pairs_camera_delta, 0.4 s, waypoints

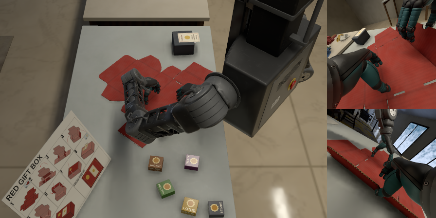R 102 -32 1782, -19 53 82, -85 -51 14, 42, tips 15 18 124, 21 75 126, 4 75 125, -12 75 122. L -56 -60 1834, 5 67 74, -55 64 -54, 72, tips 15 -3 125, 21 -90 125, 4 -91 125, -12 -92 122. Base. Camera 1416, 1 -64 -77

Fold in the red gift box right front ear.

R: position x=+0 y=+0 z=+0 rotation rx=+0.0 ry=+0.0 rz=+0.0 grip=+1 thumb thumb_x=+0 thumb_y=+0 thumb_z=+0 index index_x=+0 index_y=+0 index_z=+0 middle middle_x=+0 middle_y=+0 middle_z=+0 ring ring_x=+0 ring_y=+0 ring_z=+0 | L: position x=-1 y=+8 z=+8 rotation rx=+0.2 ry=-0.5 rz=-0.2 grip=+1 thumb thumb_x=+0 thumb_y=+0 thumb_z=+0 middle middle_x=+0 middle_y=+0 middle_z=+0 ring ring_x=+0 ring_y=+0 ring_z=+0 | base forward=+0 left=+0 turn_left=+0.0
